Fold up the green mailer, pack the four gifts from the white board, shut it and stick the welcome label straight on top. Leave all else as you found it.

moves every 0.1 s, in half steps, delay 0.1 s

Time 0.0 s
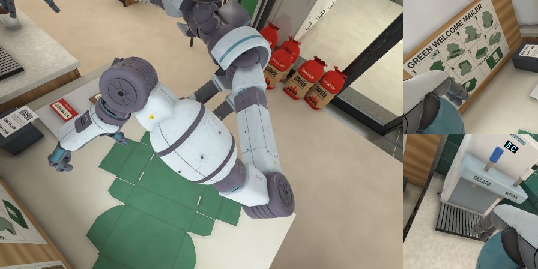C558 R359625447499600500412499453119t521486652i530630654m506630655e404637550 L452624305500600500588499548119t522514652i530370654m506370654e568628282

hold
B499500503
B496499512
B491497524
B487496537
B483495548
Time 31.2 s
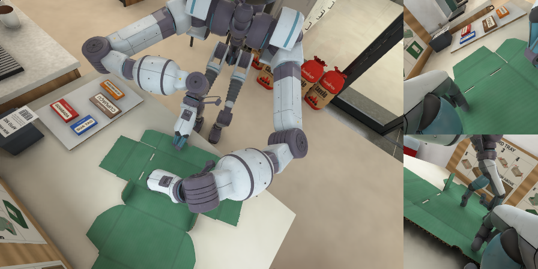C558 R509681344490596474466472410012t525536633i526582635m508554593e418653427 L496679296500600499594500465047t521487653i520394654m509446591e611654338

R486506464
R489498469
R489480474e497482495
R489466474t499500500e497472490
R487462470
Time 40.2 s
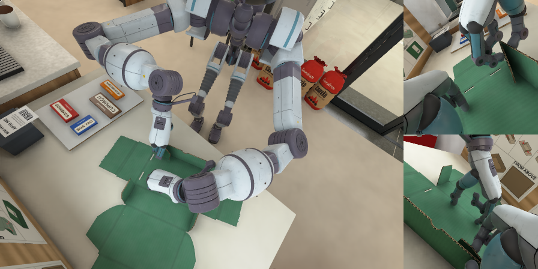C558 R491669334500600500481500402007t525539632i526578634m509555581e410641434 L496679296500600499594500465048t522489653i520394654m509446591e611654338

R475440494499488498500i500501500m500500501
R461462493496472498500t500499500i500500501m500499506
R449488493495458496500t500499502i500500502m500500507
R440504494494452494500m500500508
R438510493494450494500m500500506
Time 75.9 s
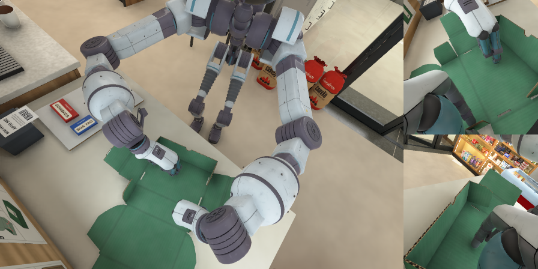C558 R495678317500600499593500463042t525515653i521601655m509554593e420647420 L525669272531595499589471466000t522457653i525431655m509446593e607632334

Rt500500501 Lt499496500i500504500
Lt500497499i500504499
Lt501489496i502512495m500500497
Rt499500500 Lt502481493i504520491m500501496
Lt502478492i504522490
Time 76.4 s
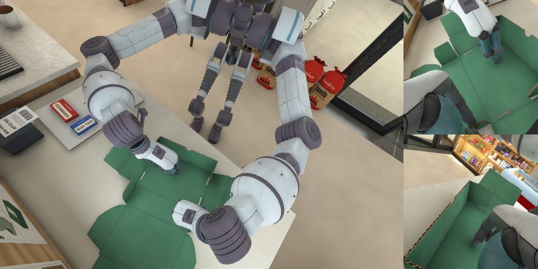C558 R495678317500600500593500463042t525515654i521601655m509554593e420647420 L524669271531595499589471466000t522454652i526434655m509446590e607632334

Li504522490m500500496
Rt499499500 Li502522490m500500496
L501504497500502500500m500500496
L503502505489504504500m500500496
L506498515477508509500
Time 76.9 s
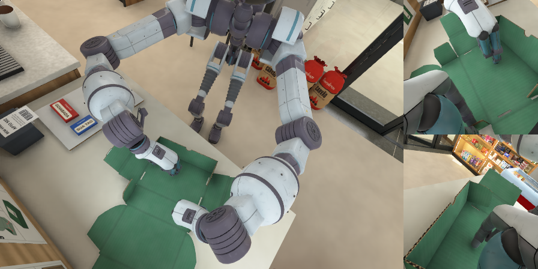C558 R494678317500600500593500463042t525515653i521601655m509554593e420647420 L524669272529596495589471466000t521453652i525434654m509446584e610633334

L511496522471510510500m500500496e584516501
L511498526474510511500
L511500526476508510500m500499497
L510502524477508509500
Rt499501500i499503500 L507504524480508510500
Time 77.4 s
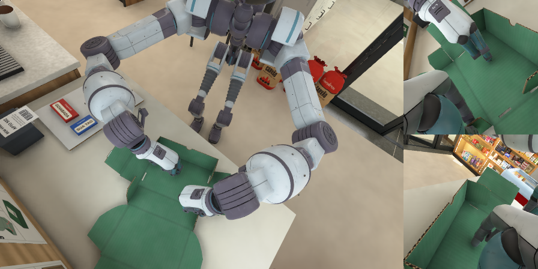C558 R495678317500600500593500464043t524515653i522604655m509554593e420647420 L527668278520593470589470466000t521453652i525434655m509445580e629638336

Rt498507500i499494500m500500498 L508506525482508509500m500499499
Rt498513499i500486500m500499496 L508510525484508508500
Rt499517498i501482499 L508514525485506506500
Rt499515498m500500496 L507520524489506504500
Rt500504500i501488500m500500496 L506524522490506503500
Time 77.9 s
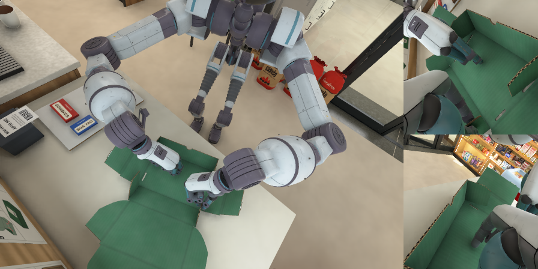C558 R496678317500600500593500464027t522529652i522600654m509554589e421647419 L529668284511588454590471466000t522453652i525434655m509444579e642642338

Rt500495501i501492500m500500496 L508528521492504502500
Rt500492501i501495500m500500496 L505530520496504500500
Rt499490501i500496500m500500496 L506534518497502499500e526510508
Rt499489501i500497500m500501498 L505538516497502499500
Rm500501501 L505540513
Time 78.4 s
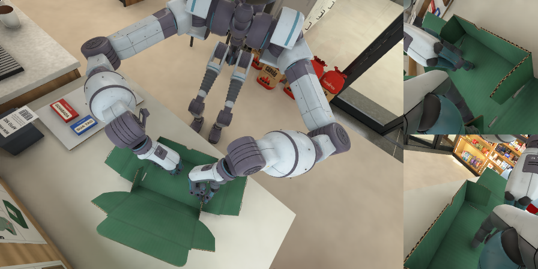C558 R496678317500600500593500464030t522527652i521601654m509554583e420647420 L530671289508585447590471466000t523453652i525435654m509444579e648644341

Rt500491501i500498501m500501503 L505542509502502499500
Rt500492501m500500504 L504544507
Rt500492501m500500504 L502544503
Rm500500503 L499534498
Rm500500503 L499526494
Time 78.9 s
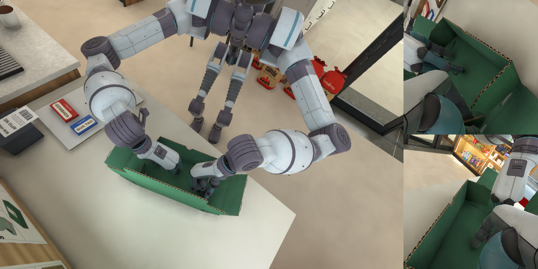C558 R496678317500600500593500464036t522522653i521602654m509555588e420647420 L531676293507585447589471466000t525454653i525436654m509444579e651647342

Ri501498500
Rm500500502
hold
R493532497
R493494497m500500501 Lt498479492i504520491
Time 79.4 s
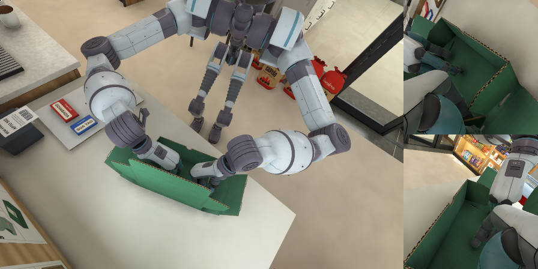C558 R496678317499600500593501464038t522520653i521603654m509555590e420647419 L531676293507585447589471466000t525454653i525436654m509444579e652648342

R493448497e501460486
R497404495t500497500m500500502e500442484
R502386499m500500502e504440479
R499388503e505446481
R490396503502504499500i500501500e499448491 Lt497479492
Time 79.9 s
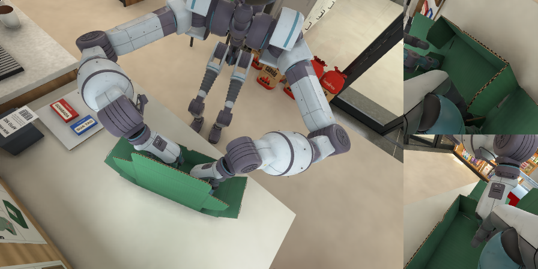C558 R495656317496600501593504463041t522515653i522600654m509554593e421635416 L531677292507585448589471466000t524454653i525436654m509444579e652648342

R462420518506514494500e482464517
R435448539509524492500e460480554
R412482552512530488500e448500577
R406502556511534487500e444508594
R404516557513536487500e447512602
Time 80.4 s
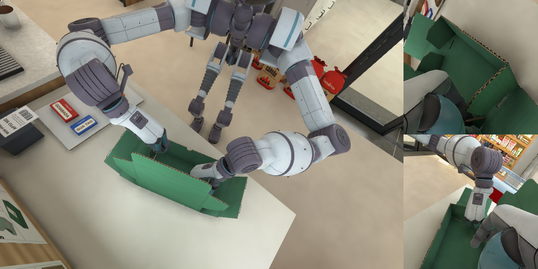C558 R478644328505600508583500444042t522515653i522601654m509554593e411631430 L531677292507585448589471466000t524454653i525436654m509444579e652648342

R404514557513536487500e453508600
R406514556513534487500e458504602
R404514557512534488500
R408518557512534488500 Lt496479492
R415526553512532488500
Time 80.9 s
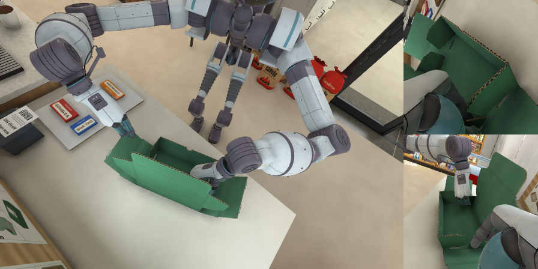C558 R454647343520597514561499421042t522515653i522601654m509554593e400632457 L531677292507585448589471466000t524454653i525436654m509444579e652648342

R443544537508522490500
R471562517504512495500
R492572502e498516524
R505564497502504499500e500510512
R534516491505518492500
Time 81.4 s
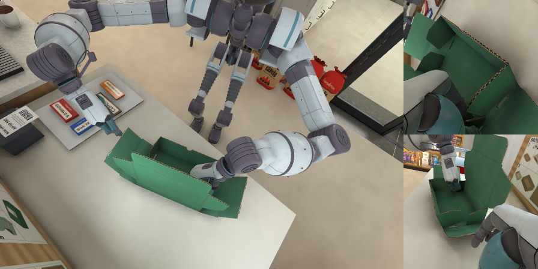C558 R447661348526595516551500414042t522515653i522601654m509554593e398635468 L531677292507585448589471466000t524454653i525436654m509444579e652647343

R565470484507534484500
R584452480500544481500
R588470483495550480500
R582492486488552484500i499500501
R577506489483552491500 Lt495478491
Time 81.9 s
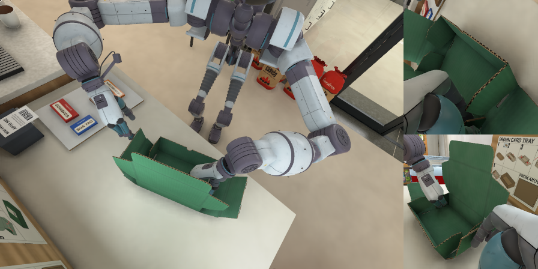C558 R465654344543590504519496402042t522515653i522601654m509554593e397635470 L531677292507585448589471466000t524454653i525436654m509444579e652647342

R571514490480550498500e496496521
R565518492479548501500
R560522492480548502500
R548522490478546506500
R533520489472542512500
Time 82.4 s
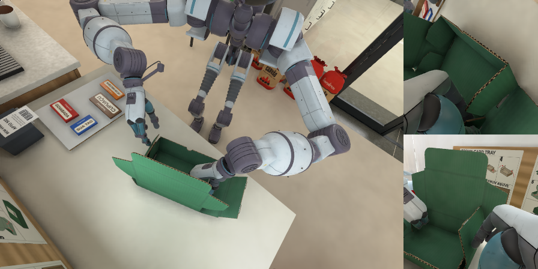C558 R482657341538587470475479406042t522515653i521601655m509554593e397636473 L531677292507585448589471466000t524454653i525436654m509444579e652648342

R523518488467538515500i501500499
R515516482471522515500
R506512471480502514500
R497508464489492513500i501500500
R496508465497490514500
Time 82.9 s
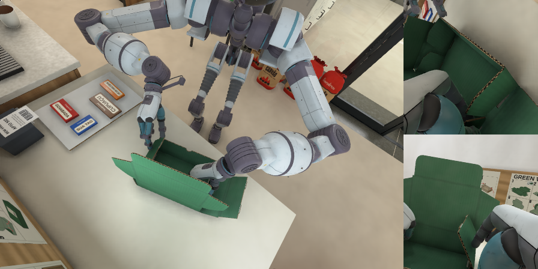C558 R485660335521580444462454420043t521514653i521601654m509554593e401648465 L531677292507585448589471466000t523454653i525436654m509444579e652648342

R496508470512496509500e504484467
R496510477529504506500e507472445
R500510481535500507500t499502500e509470441
R506514483533490513500i501498501e509470445
R507512484529490513500
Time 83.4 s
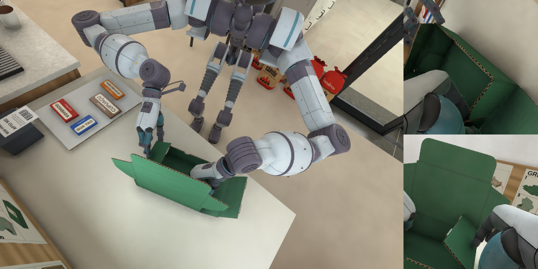C558 R485661330515591462469467411044t521514653i521602654m509554593e402642454 L531677292507585448589471466000t523454653i525436654m509444579e652648342

R504512488525498515500t500503500
R503512493517512518500t500503500
R499510498509524518500
R495512499511524514500t501503500
R492514495520518507500t501503500
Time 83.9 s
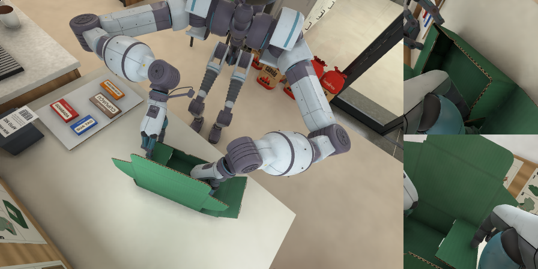C558 R485662330499596472463473411042t521515653i523601655m509554593e407639441 L531677292507585448589471466000t523454653i525436654m509444579e652648342

R493516492526510501500i499499500 Lt495478491
R495520491527504498500
R497520490521502497500e508490479
hold
hold
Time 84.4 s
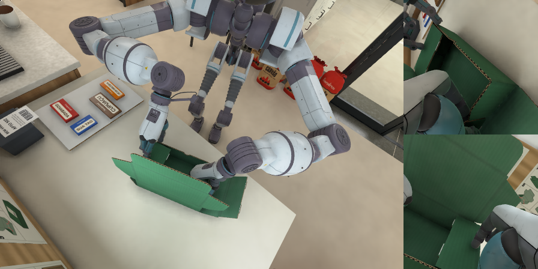C558 R484661330498599485458486410041t521516653i521600655m509554593e409636434 L531677292507585448589471466000t523454653i525436654m509444579e652648343

hold
L496506498t496486495i502512495
L498502497t499498499i500502499
L498500497t500501500i500499500
Rt500501500i501500500 L498498497
Ri502500500 L496496498t499500500
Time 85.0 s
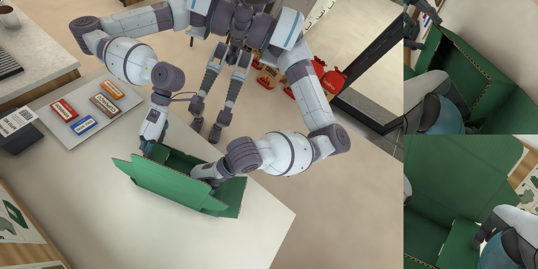C558 R484661330497599485458485410041t521516653i521600654m509554593e409636434 L531677292507585448589471465000t523456653i525434654m509444579e651647342

L498494501t500501500i500499500
Ri502500501 L497474514t499504500i499496500
L494450529t499508500i499488500m500499504
L492434537503500501500t498511500i498485500m500500506
L497430534507498500500t499508500m500504507
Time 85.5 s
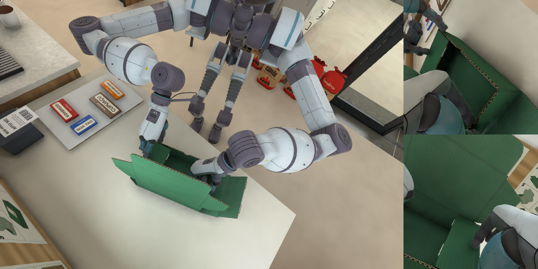C558 R484661330497599485458485410042t521515653i521600654m509554593e409636434 L531669297507585448589471465007t522462653i524426654m509444581e651644341

R498522497 L509428515521496504500i499494501m500501508e498466492
L519430496536494509500t499500500m500499505e501470495
Rt500501500 L528434481542494512500t500499500m500498505
Rt501501500 L531442474545494513500
Ri501501501 L540454469545494517500
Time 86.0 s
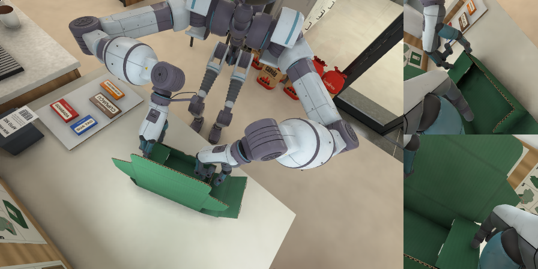C558 R484661330497599485458485410042t522515653i521600654m509554593e409636434 L535650300502595470592487464016t521467653i523417655m509445591e651637340

Rt501501500 L554468465543494521500m500501501
Rt501501500 L575496458535498528500m500501501
Rt502501500 L592518452529500534500e567546534
L603536450525500538500e573552540
L605540449523502538500e565552543
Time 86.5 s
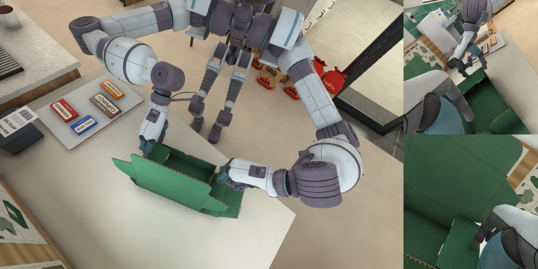C558 R484661330497599485458485410042t523515653i521600655m509554593e409636434 L552646293478598502592521466015t521467653i523417655m509446593e663646347

L600546452522502536500
Rt501500500 L590550456520502534500
L560564469516500523500
Rt501500500 L528574481509500511500
Rt501500500 L505578492e503528512
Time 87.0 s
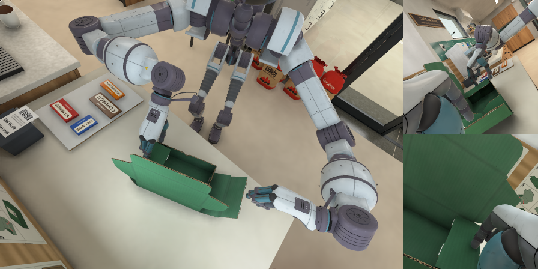C558 R484661330497599485458485410042t524515653i521600655m509554593e409636434 L573657284452586517581551471015t521467653i523417655m509446593e671659354

Ri502502500 L496572498e503522510
L498546497e501512506
Le501504502
hold
hold
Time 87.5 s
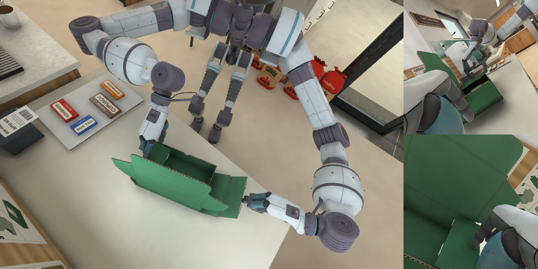C558 R484661330497599485458485410042t524515653i522600654m509554593e409636434 L573669284451586517581552471015t521467653i523417655m509446593e671662356

L498504497
Ri501502501
hold
L497502499
hold
hold
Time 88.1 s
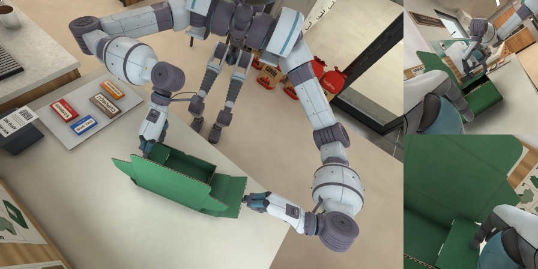C558 R484661330497599485458485410042t525515653i522600655m509554593e409636434 L572668284452586517581551471015t521467653i523417655m509446593e671662356

hold
L469476507502500503500
Rt499500500 L438450521502500508500
L421448528502500508500
L422466526503500505500e476500487
L424484525i500499500e474502488
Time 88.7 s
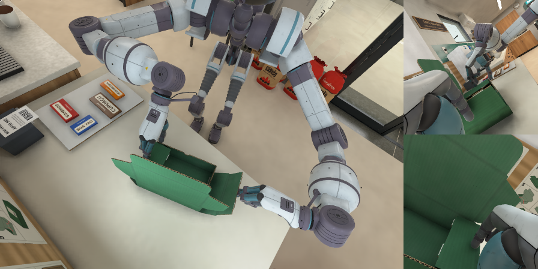C558 R484661330497599485458485410043t524515653i521600655m509554593e409636434 L560659289448583518579555472015t521467653i523418655m509446593e667662353

Rt500501500 L427498522e473506490
L435512520
L445518517
L458524511500500500500i499499500
L467524508498500497500
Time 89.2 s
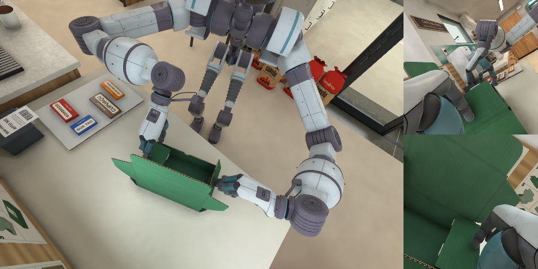C558 R484661330497599485458485410043t524515653i521601655m509554593e409636434 L543660295448583519578556472015t521467653i523418655m509446593e660665351

L475522505497500495500
L479522503497500490500i499498500
L479524503496500486500
Ri501502500 L479522503494500482500i499497500
L483520503491500477500i499497500e494470485
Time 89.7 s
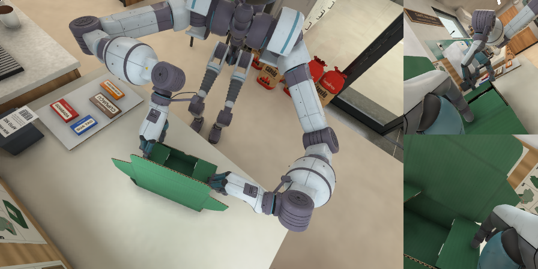C558 R484661330497599485458485410043t524515653i521601655m509554593e409636434 L538664297454587516582549470015t521467653i523417655m509446593e657663350

L487518501491500473500
L483512503489500467500
L475508505488500465500
L471506506486500464500i500501501
Ri501502501 L473508505486498464500i500502501
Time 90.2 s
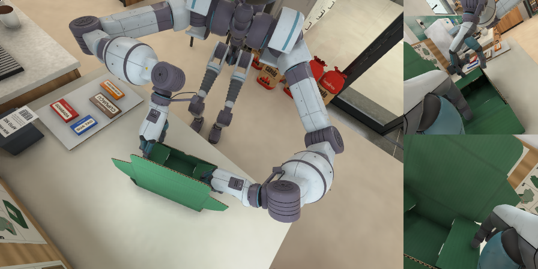C558 R484661330497599485458485410043t524515653i521601654m509554593e409636434 L535666298478597508591523467016t521467653i523415654m509446593e652653344

L479514503488498468500
L488520500491500473500i500502500e474466483
L490528499492500475500t500497500
L490532499490500476500
L490536499490500476500t500496500
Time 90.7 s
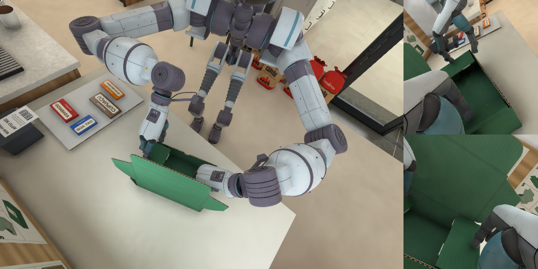C558 R484661330497599485458485410043t524515653i521601655m509554593e409636434 L532670299505600498594495467018t521470654i523417655m509446593e644645340

L492536498493500476500
L493532497494500478500t500494499
L495524499493500481500t501493498i500501499
Lt501492498
hold
